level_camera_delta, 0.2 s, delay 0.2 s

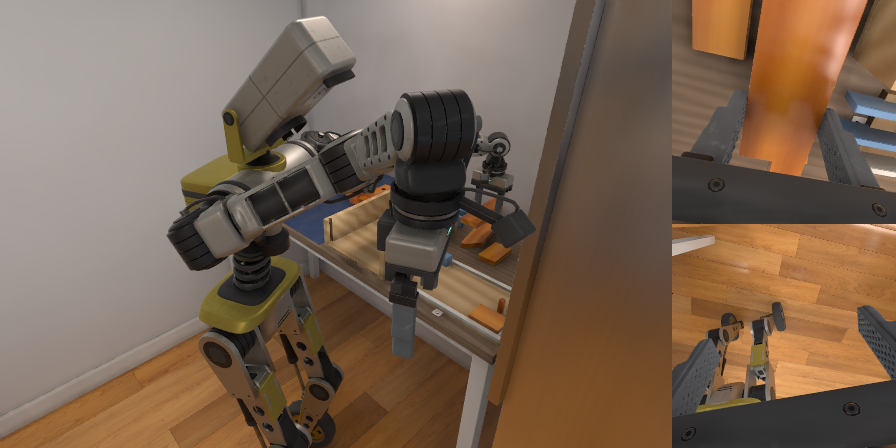R 81 321 360, 0 100 0, -40 0 -92, 110. L 452 628 1155, 0 100 0, -66 0 75, 55. Base. Camera 748, -2 50 87, 100 4 0

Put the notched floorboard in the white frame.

R500500500 L485463477500480500490 B500500500
